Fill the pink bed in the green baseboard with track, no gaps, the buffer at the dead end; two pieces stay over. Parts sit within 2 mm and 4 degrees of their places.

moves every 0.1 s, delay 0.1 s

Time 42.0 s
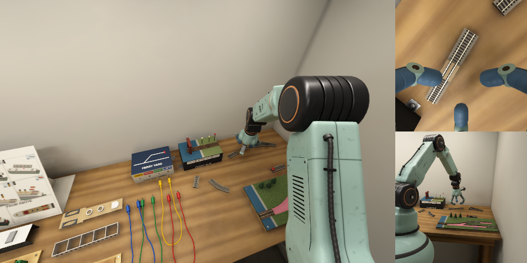C543 R565656386503599515553511416048t500468633i527516633m473516633e558537308

R491511503489500502500
R495510502493500501500
R498506501497500501500
hold
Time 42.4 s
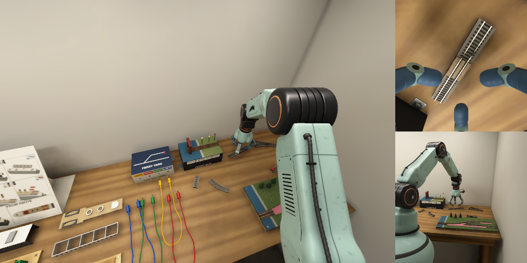C543 R561660387500600500553500415048t500468633i527516633m473516633e557546316

hold
hold
hold
R501502500
R501505500
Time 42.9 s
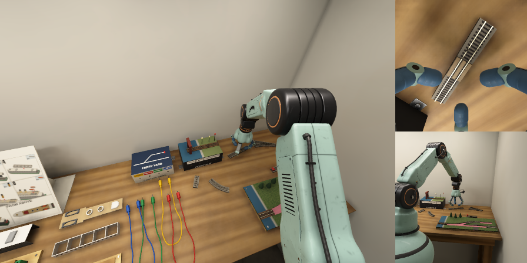C543 R561660386500600500553500415048t500468633i527516633m473516633e557547316

R502510501
R502513501
R501515501
R501514500
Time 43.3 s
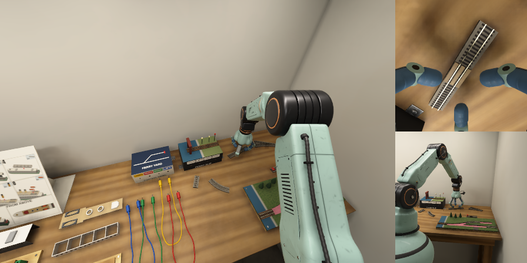C543 R562664387500600500553500415048t500468633i527516633m473516633e557549318

R500510500
R500506500
hold
R500501500
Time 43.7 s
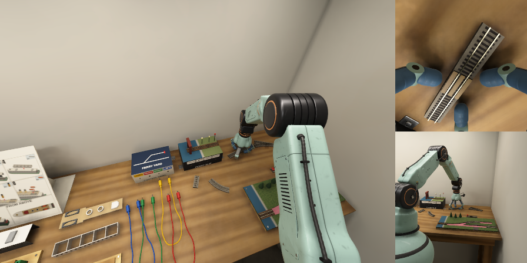C543 R562669387500600500553500415048t500468633i527516633m473516633e558551319

Rt500505500i495497500m505497500
Rt500511500i490494500m510494500
Ri490494500m510494500
Ri496497500m505497500
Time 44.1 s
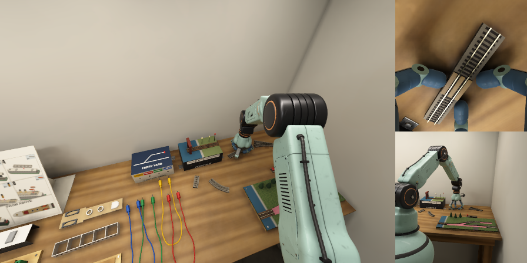C543 R562669387500600500553500415039t500473633i523514633m476514633e558551320

Rt500499500i495497500m505497500
Rt500501498i498498498m502498498
Rt500503497i495496496m505496496
hold
Rt500505498i496497498
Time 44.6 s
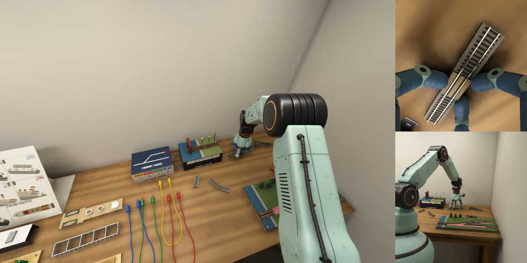C543 R562669387500600500553500415027t500475632i516511631m484511632e558551320

Ri498497499m502497499
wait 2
R500499500
R500496500
R501491500
R503485499
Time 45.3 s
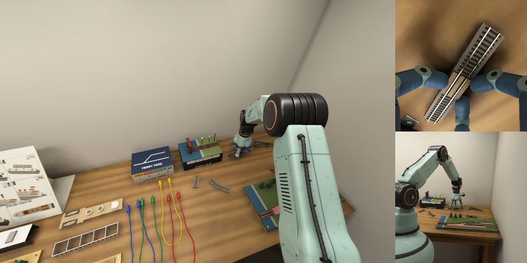C543 R562668387500600500553500415026t500475633i516511632m484511632e558551319

R510475495503501499500
R518467491506502499500
R525470488511502498500
R528478486515502497500
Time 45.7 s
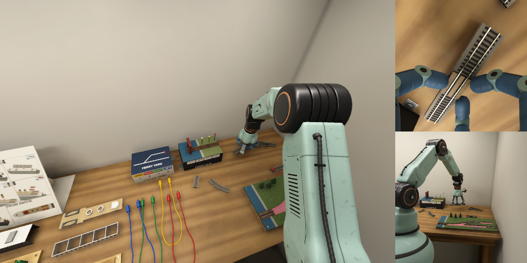C543 R568656385501600507551505414026t500475633i516511632m484511632e559543313

R530483483518503495500i500496499m501496499
R532487481518503494500
R537490477515504493500
R543492472512504493500
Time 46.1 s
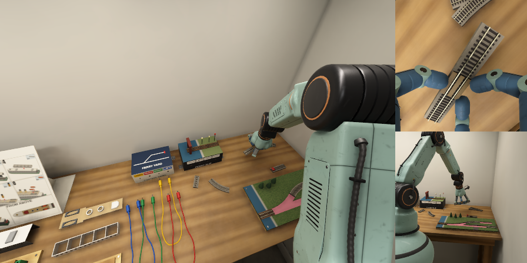C543 R582649378509594532549524416026t500475633i516511632m485511632e562529300

R543495468506504494500
R543497464501505495500
R540499461498505496500
R539501458497505496500
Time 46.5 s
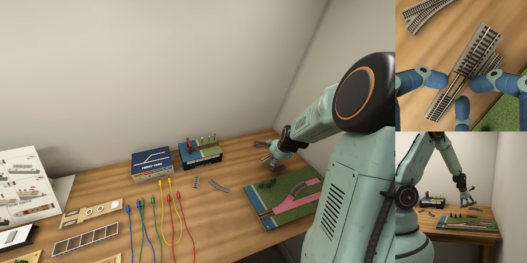C543 R600647363519590538545527415026t500475633i516511632m485511632e566523291

R536503456495504497500
R534504454493504499500
R531506454490504503500
R529509454487504506500
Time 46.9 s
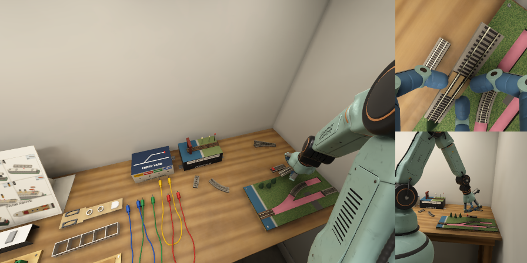C543 R614648347523592532541520411026t500475633i516511632m485511632e571520285

R525511458486504509500
R521514461486504511500t500506497i500496500m500496499
R517516467487503512500
R513518474489503511500
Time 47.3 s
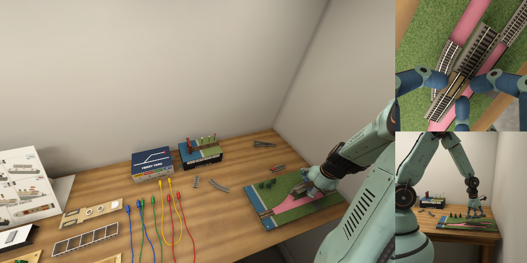C543 R624653328512598512534508406026t500475633i516511632m485511632e579522283

R508517484492503508500
R504514492495502504500
R501508498
hold
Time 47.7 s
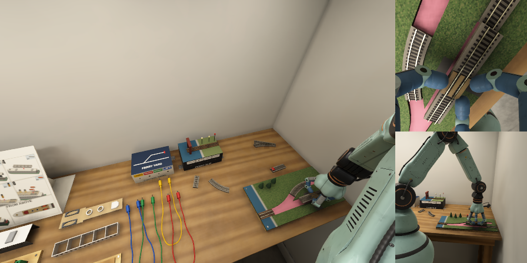C543 R628661319500600500530500405026t500475633i516511632m484511632e588527287

hold
hold
R499503500
R498506500499501499500
R498506500
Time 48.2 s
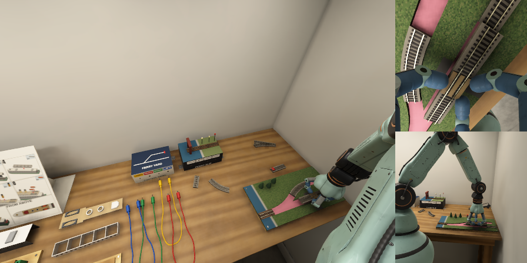C543 R628661319500600500530500405026t500475633i516511632m484511632e589528288

R499505500499500499500
R500505499
R501505500
R501503500
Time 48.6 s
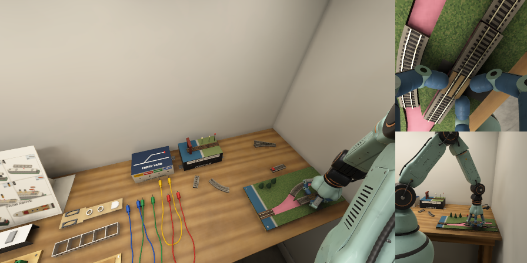C543 R627664319502600498530498405026t500475633i516511632m484511632e589529289

R500502500
R500502500
R500502500t500504498i498497498m502497498
Rt500502499i501499499m499499499
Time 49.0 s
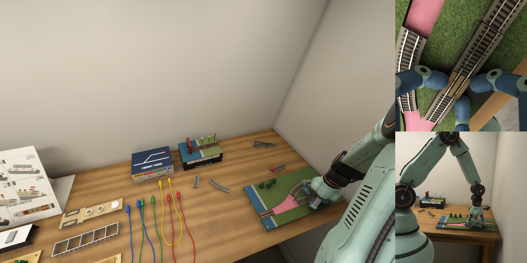C543 R628665319502600498530498405026t500475633i516511632m484511632e590530290

Rt500496500i507503500m493502500
Rt500493501i512505500m488505500
Rt500492500m488505501
Rt500495500m493504500
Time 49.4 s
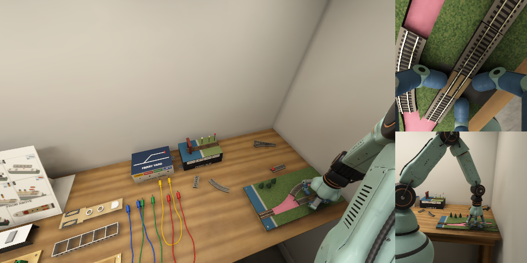C543 R628665319502600498530498405035t500472633i521513632m479512632e590530290

Rt500497500m497502500
hold
hold
R500493501
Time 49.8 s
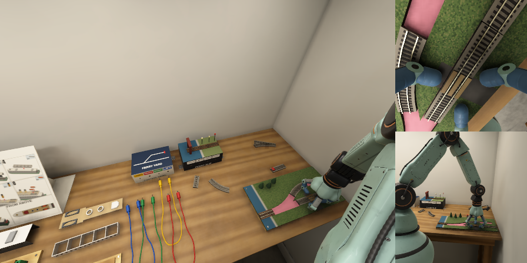C543 R628665319502600498530498405048t500467633i527516632m472516632e590530290

R500485504501500500500t500501500
R501476513503500497500
R501470522505500494500
R499475527509499491500
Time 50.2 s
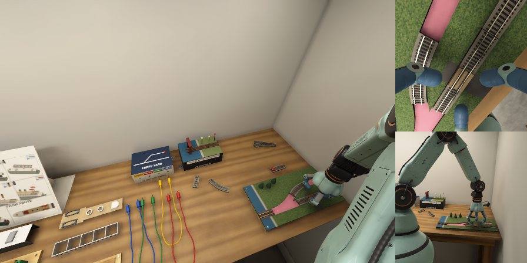C543 R628659322504600500530499405048t500468633i528516632m472516632e587527287

R498483528512499489500
R497489528514499488500
R496492530514499488500
R492494536513498491500
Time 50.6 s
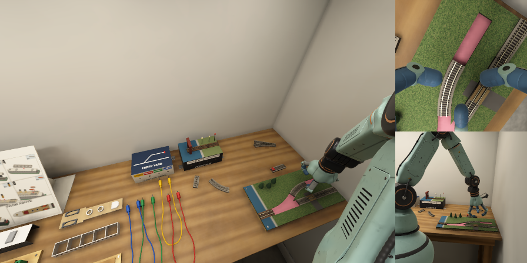C543 R627650336521596519532512406048t500468633i528516632m472516632e579522284

R486497542511498494500
R478502542507498499500
R470506539503497503500
R471508527496497507500
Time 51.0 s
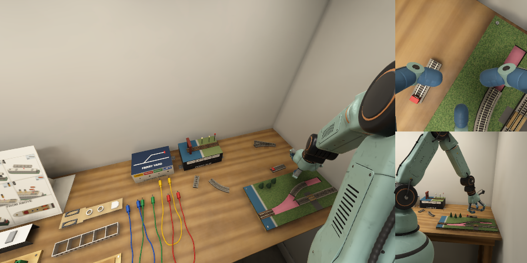C543 R620650353526591532536522409048t500468633i528516632m472516632e575523288

R474510517490498511500
R480511510487499512500
R486510506486499511500
R489511503486499510500
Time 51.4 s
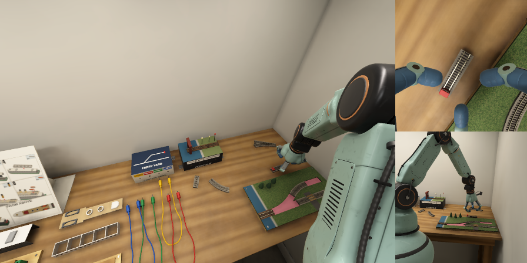C543 R610654360511598518535513407048t500468633i528516632m472516632e574528296

R491512502487499508500
R495512502491499506500
R497510501494499504500
R499506500
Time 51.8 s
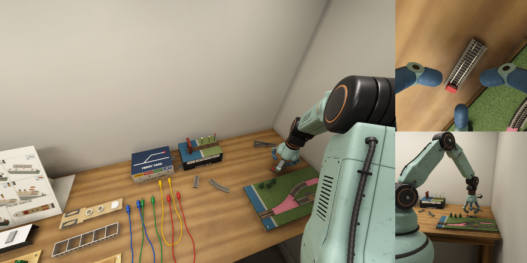C543 R606659360500600501536501407048t500468633i528516632m472516632e577535303

hold
hold
hold
R501503499
R502506498
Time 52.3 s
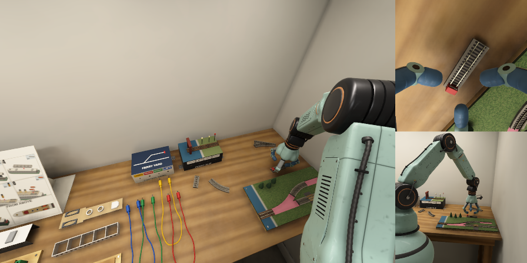C543 R606660360500600500536500407048t500468633i528516632m472516632e578537305

R502510498498501499500
R501512499495501498500
R500513501491500497500
R500512501490500496500
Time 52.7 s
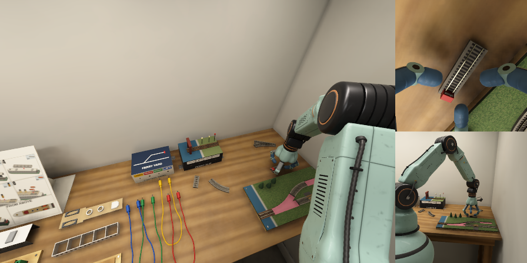C543 R607665359502600495535495407048t500468633i528516632m472516632e579540307

R501509501493500496500
R500505500496500498500
R499503500
hold
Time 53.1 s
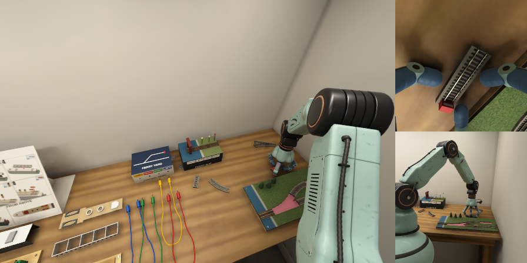C543 R607668359505599485535484408048t500468633i528516632m472516632e578545312

R500500501501500500500
R500500501502500501500
R500500501505500502500
R500500502507500503500
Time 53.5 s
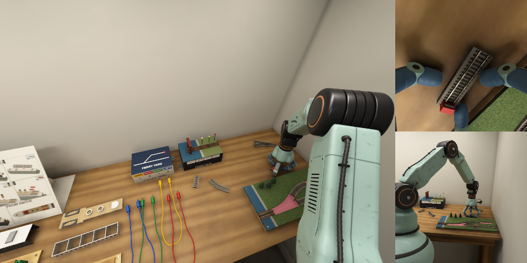C543 R607668360505599487535487407048t500468633i528516632m472516632e578545312

R500501501509500503500
R500501501509500503500
R500500500506500502500
hold
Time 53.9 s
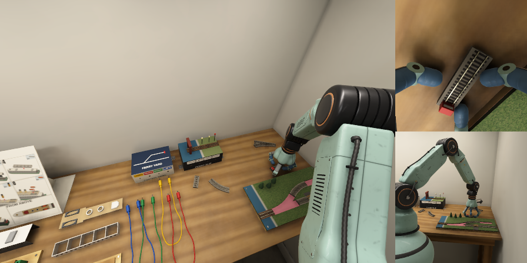C543 R607669361500600499535499406048t500468633i528516632m472516632e579542309

hold
Rt500505500i495497500m505497500
Rt500511500i490494500m511494500
Ri490494500
Rt500505500i494497500m509495500
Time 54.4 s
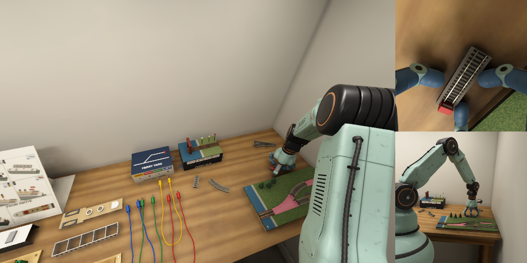C543 R607669361500600500535500406039t500473633i524514632m476514632e580542308

Rt500499500i501500500m504497500
Rt500500499i499498499m500498499
Rt500502498i496497497m502497497
Rt500504498i495497497m503497497
